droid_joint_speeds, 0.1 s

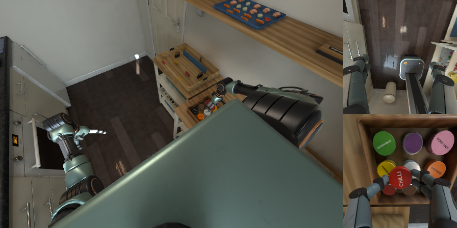R joints -27 63 88 64 -62 -93, 302 -558 951, 0 1 -100, -2 100 1, 46, tips 0 -32 145, 12 31 146, -12 32 146. L joints 24 0 77 0 -101 90, 543 237 1007, 0 0 -100, 0 -100 0, 126, tips 0 75 145, 12 -74 147, -12 -74 147. Torso joints 941. Base. Camera 105 -40 1684, 39 -28 -88, -58 -82 0

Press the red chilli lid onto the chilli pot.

[0.81, -0.40, -0.55, -0.29, -0.51, -1.81, 0.75, 0.000, 0.000, 0.000, 0.000, 0.000, 0.000, 0.000, 0.000, 0.000, 0.00, 0.00, 0.01, 0.00, 0.00, 0.00, 0.00, 0.000, 0.000, 0.000, 0.000, 0.000, 0.000, 0.000, 0.000, 0.000, 0.000, 0.000, 0.000, 0.00]
